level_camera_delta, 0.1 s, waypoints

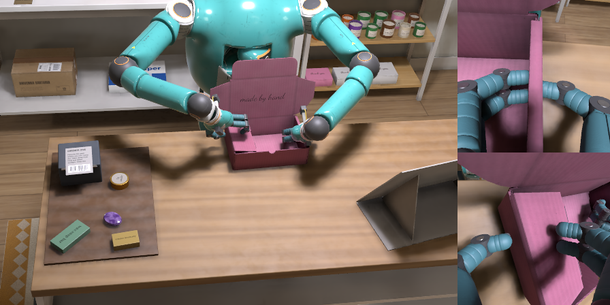R 75 1306 1553, 45 78 44, 88 -47 -7, 48, tips 0 -33 130, 12 31 130, -12 33 131. L 287 1352 1601, -11 72 69, 99 0 16, 5, tips 0 11 128, 12 -10 132, -12 -11 129. Base. Camera 1373, 3 67 74, 100 -5 0

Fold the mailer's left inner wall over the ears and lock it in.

R504508500502496508493t500503500i500496500m500500500 L501510503510501500496t500492495i500509495m500504497 B500499500
